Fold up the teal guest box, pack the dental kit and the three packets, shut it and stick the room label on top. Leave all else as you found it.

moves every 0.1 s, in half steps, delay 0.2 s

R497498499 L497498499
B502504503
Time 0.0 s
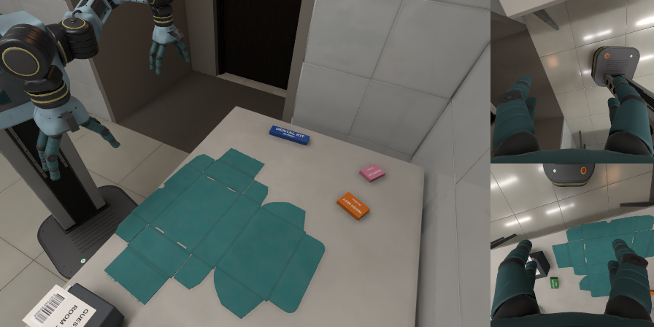C546 R417607356500600500567500575111t519434631i519566631m481566631r481434631e342548341 L438619486500600500433500425112t519566631i519434631m481434631r481566631e377577530

B507513509
B514526517
B520538525
B524547531
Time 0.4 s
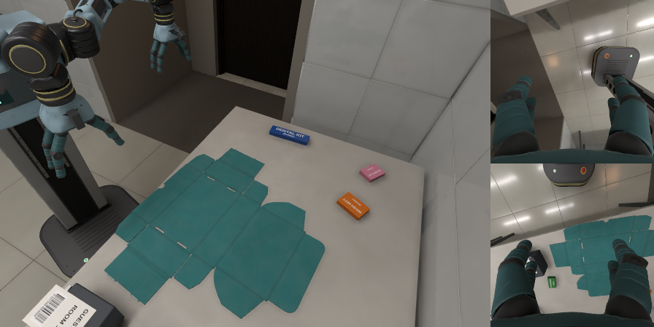C546 R421606358500600500565500576111t519434631i519566631m481566631r481434631e346548343 L440618489500600500435500424112t519566631i519434631m481434631r481566631e378577532

R505502506 B526552535
B527553535
B526550533
B522544529
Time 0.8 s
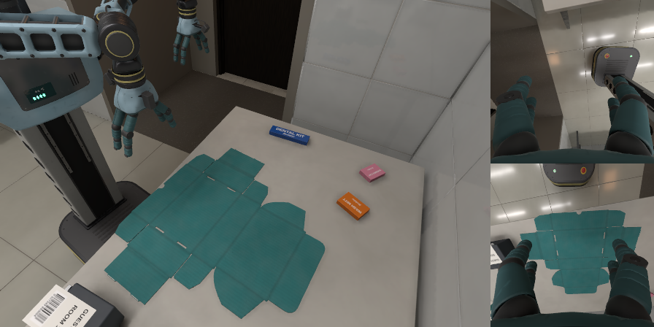C546 R451607377500600500558500582111t519434631i519566631m481566631r481434631e373548353 L457619509500600500442500418112t519566631i519434631m481434631r481566631e389577544

B517534524
B512522516
B505509506
hold
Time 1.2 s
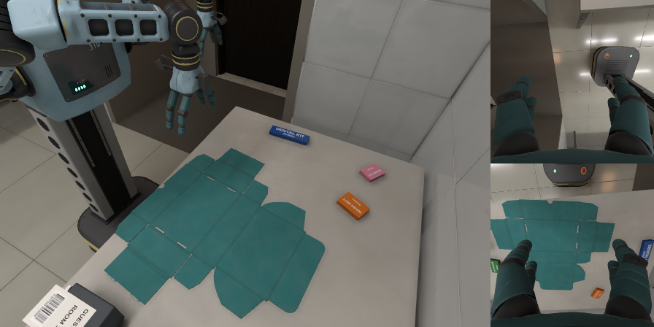C546 R473607396499600499551501586111t519434631i519566631m481566631r481434631e399548365 L468619528500600500449499414112t519566631i519434631m481434631r481566631e398577557

L493496496
hold
hold
hold
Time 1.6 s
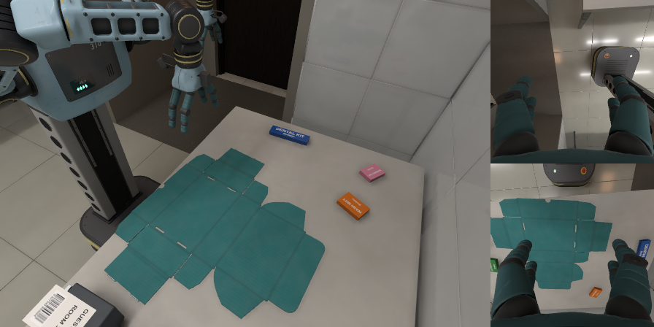C546 R473606395500600500551500586111t519434631i519566631m481566631r481434631e402548367 L467618527500600500449500414112t519566631i519434631m481434631r481566631e399577559

hold
hold
R495500497 L495498497
R498510501e503512503 L498510499e502510499
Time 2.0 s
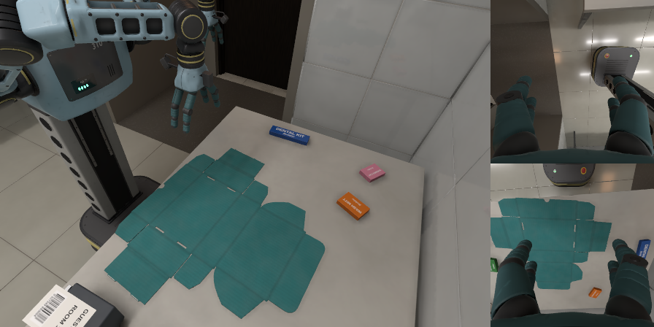C546 R474607396500600500551500586111t519434631i519566631m481566631r481434631e403548367 L468619528500600500449500414112t519566631i519434631m481434631r481566631e399577559

R498526501e503528503 L500526500e502526499
R498540501e501544502 L498540501e502542499
R498546499e500550500 L498546501e502550499
R496540499e501544502 L496540499e500544500
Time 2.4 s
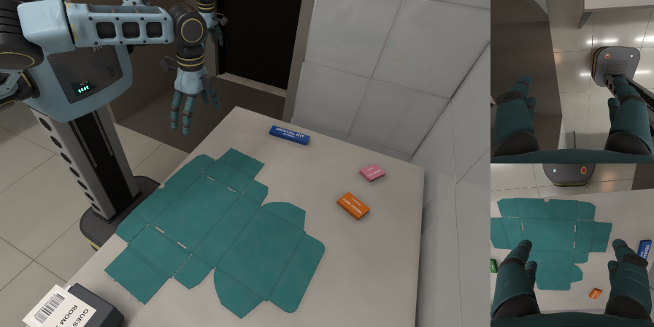C546 R474608396500600500551500586111t519434631i519566631m481566631r481434631e403550367 L468620528500600500449500414112t519566631i519434631m481434631r481566631e399578559

Le502526499
hold
hold
R498502499
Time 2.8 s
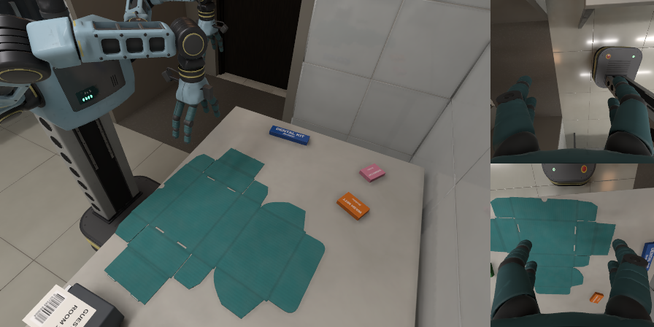C546 R474615396500600500551500586111t519434631i519566631m481566631r481434631e402557367 L468627528500600500449500414112t519566631i519434631m481434631r481566631e399585559

L498500499
hold
hold
E492498
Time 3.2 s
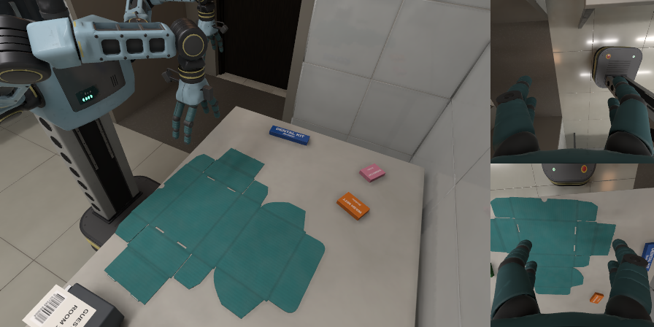C546 R474616396500600500551500586111t519434631i519566631m481566631r481434631e402557367 L468628528500600500449500414112t519566631i519434631m481434631r481566631e399586559

E472495
E449490
E440489
E453491
hold
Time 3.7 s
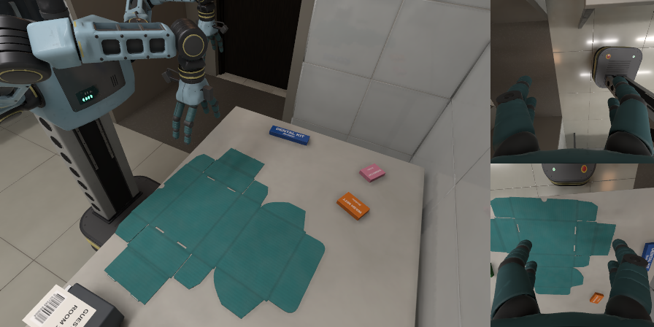C546 R474616396500600500551500586111t519434631i519566631m481566631r481434631e403557367 L468628528500600500449500414112t519566631i519434631m481434631r481566631e399586559

hold
hold
hold
hold
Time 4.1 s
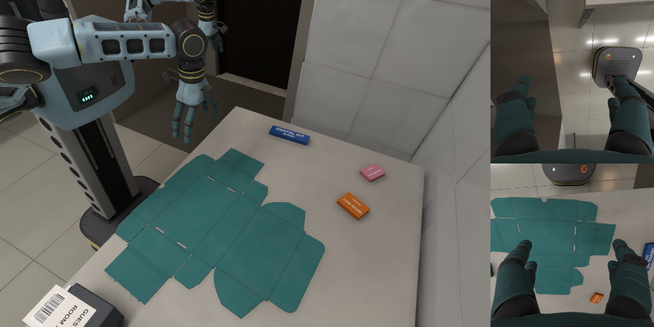C546 R474616396500600500551500586111t519434631i519566631m481566631r481434631e403557367 L468628528500600500449500414112t519566631i519434631m481434631r481566631e399586559

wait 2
L501500497
L510506489496500500500e519510505
L523512475489500502500e537522511
L540520458482500501500e559534514
L556526437476502503500e584544513
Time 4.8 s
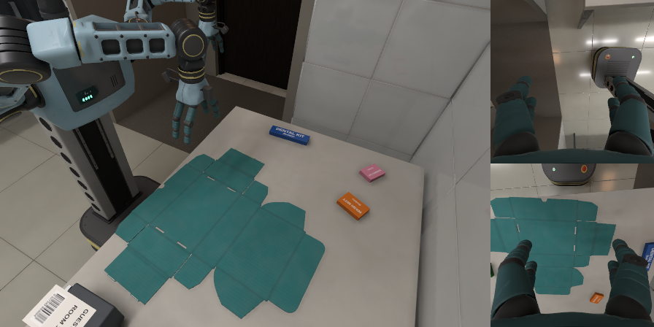C546 R473616396500600500551500586111t519434631i519566631m481566631r481434631e403557367 L469628527500600499449499414112t519566631i519434631m481434631r481566631e400586559

L568532414473502505500e606546507
L578534392472504507500e629548498
R497498499 L581532369474504511500e650546484
L581528350479506512500e665538466
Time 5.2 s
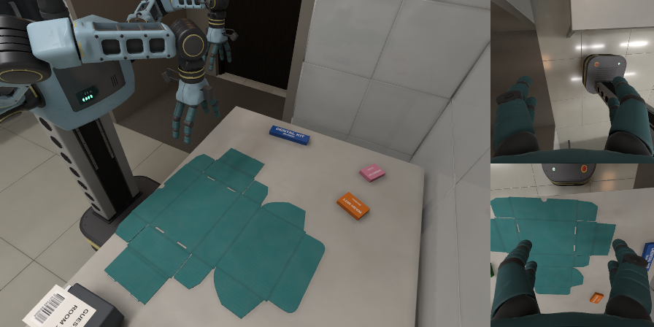C546 R474616396500600500551500586111t519434631i519566631m481566631r481434631e403557367 L477632519498599488449488415112t519566631i519434631m481434631r481566631e412592561

Re501502502 L578522336488508512500e670522442
L569516329496508509500e668502422
Re503498501 L559508328505506504500e657482403
L549502334513504499500e640464390
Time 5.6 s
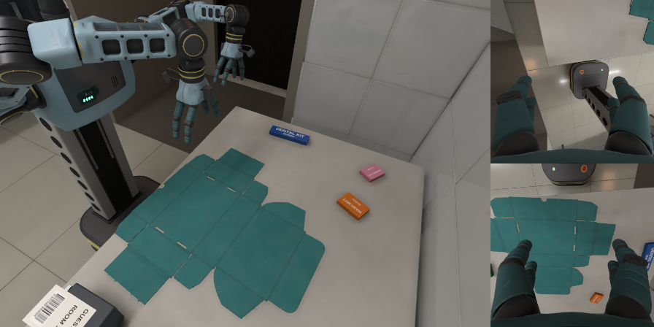C546 R474616396500600500551500586111t519434631i519566631m481566631r481434631e402558367 L492638492488596476448473419112t519566631i519434631m481434631r481566631e438599557

L542496350521502492500e619450383
L536490368525498488500e594436384
L532486388525496483500e571432389
L528484409523496480500e551434401
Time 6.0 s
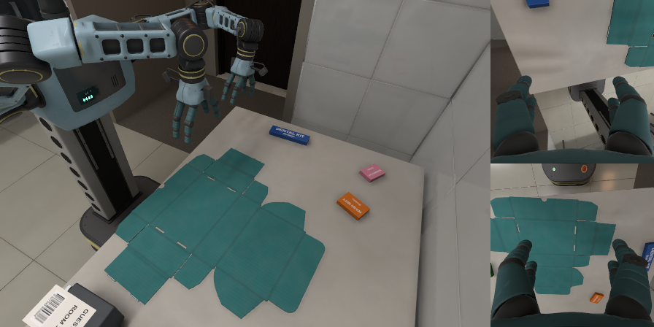C546 R474616396500600500551500586111t519434631i519566631m481566631r481434631e402557367 L501639466486598484446479419112t519566631i519434631m481434631r481566631e463594540

L524484430518496480500e533444418
L516484449515496482500e519454438
L509488467511496487500e511470456
Le505482476
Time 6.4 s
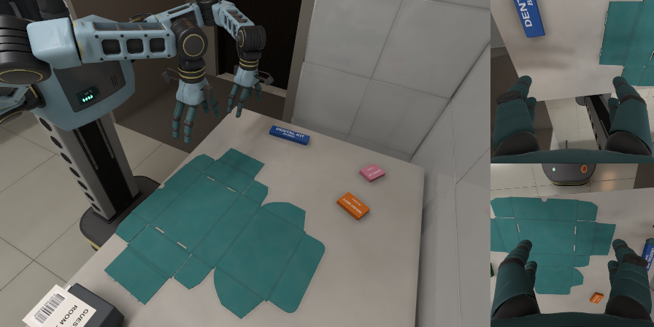C546 R474616396500600500551500586111t519434631i519566631m481566631r481434631e402557367 L506637452496600497446495416112t519566631i519434631m481434631r481566631e473584523

L500496493
hold
hold
hold
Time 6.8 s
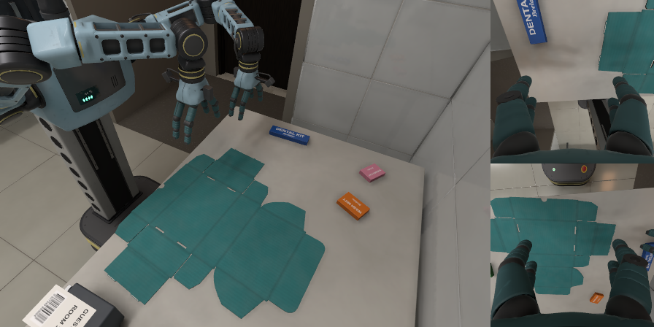C546 R474616396500600500551500586111t519434631i519566631m481566631r481434631e402557367 L507636449500600500447500415112t519566631i519434631m481434631r481566631e474580518

hold
hold
L496496500
L495496499
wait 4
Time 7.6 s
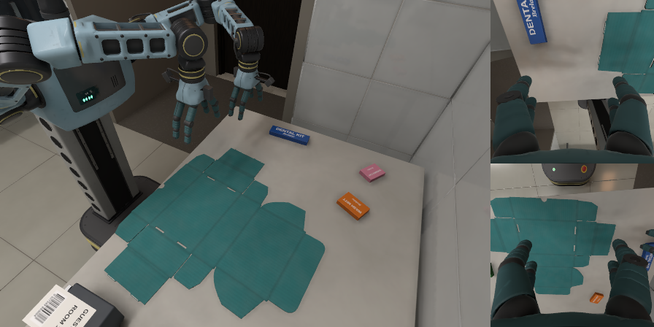C546 R474616396500600500551500586111t519434631i519566631m481566631r481434631e402557367 L507635449500600500447500415112t519566631i519434631m481434631r481566631e474580518

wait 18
R490508476500458500500
R482518450500418500500
R476526431500386500500
R474528425500374500500
R473526423500370500500
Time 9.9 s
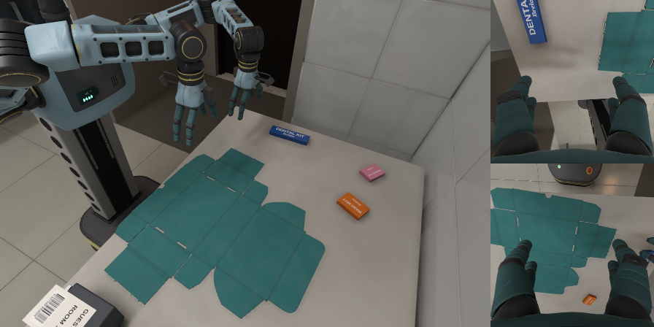C546 R473617393500600500534500594111t519434631i519566631m481566631r481434631e402558364 L507635449500600500447500415112t519566631i519434631m481434631r481566631e474580518

R474526425500370500500 L494500494
R474530425500370500500 L482510457
R476534424500370500500 L468518414
R475540422500370500500e472536449 L457526379
